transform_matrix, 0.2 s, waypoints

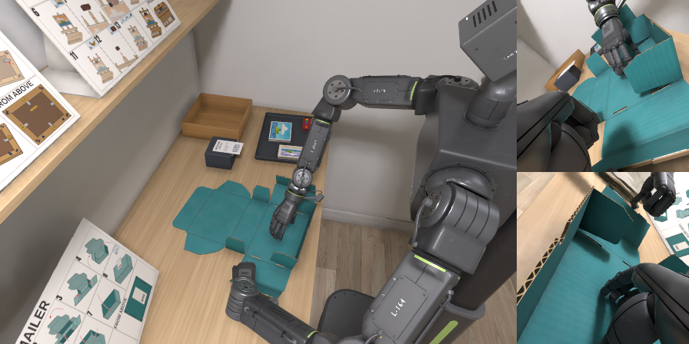R 425 -13 813, 1 1 -100, 24 97 1, 74, tips 13 -5 105, 18 80 105, 3 82 104, -11 83 102, -23 82 89. L 455 232 858, 9 -22 -97, -36 90 -24, 13, tips 11 -10 91, 17 -35 53, 5 -36 63, -8 -34 56, -18 -33 50. Base. Camera 252 688 1763, 27 -68 -69, -93 -38 1
right matrix: -0.971 0.239 0.008 0.425 0.239 0.971 0.011 -0.013 -0.006 0.012 -1.000 0.813; gripper: 0.074; thumb: 0.013 -0.005 0.105; index: 0.018 0.080 0.105; middle: 0.003 0.082 0.104; ring: -0.011 0.083 0.102; little: -0.023 0.082 0.089
left matrix: -0.930 -0.357 0.086 0.455 -0.367 0.904 -0.219 0.232 0.001 -0.236 -0.972 0.858; gripper: 0.013; thumb: 0.011 -0.010 0.091; index: 0.017 -0.035 0.053; middle: 0.005 -0.036 0.063; ring: -0.008 -0.034 0.056; little: -0.018 -0.033 0.050
base: 0.000 0.000 0.000

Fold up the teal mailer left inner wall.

right matrix: -0.971 0.240 -0.001 0.424 0.240 0.971 -0.001 -0.014 0.001 -0.002 -1.000 0.804; gripper: 0.072; thumb: 0.013 -0.003 0.105; index: 0.018 0.082 0.105; middle: 0.004 0.082 0.105; little: -0.023 0.084 0.088
left matrix: -0.930 -0.357 0.085 0.457 -0.367 0.902 -0.229 0.203 0.006 -0.244 -0.970 0.869; gripper: 0.010; thumb: 0.013 -0.012 0.090; middle: 0.006 -0.037 0.063
